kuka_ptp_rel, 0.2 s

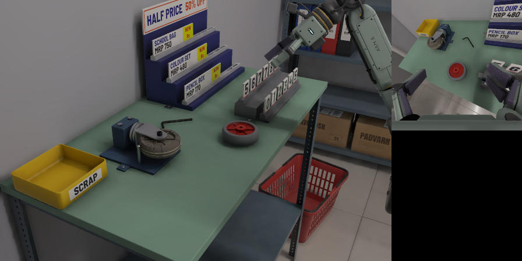R joints 111 76 -35 99 -74 103 -1, 465 -423 199, 72 17 -67, -3 -96 -27, 120. Torso joints 573. Base. Camera 563 601 559, 8 -87 -48, -100 -9 0

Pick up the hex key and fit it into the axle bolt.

PTP_REL {A1 0.23, A2 1.83, A3 -2.05, A4 -0.89, A5 0.63, A6 -0.80, A7 -0.68}
GRIP(80.0)
SET_torso({t1 -1.4})
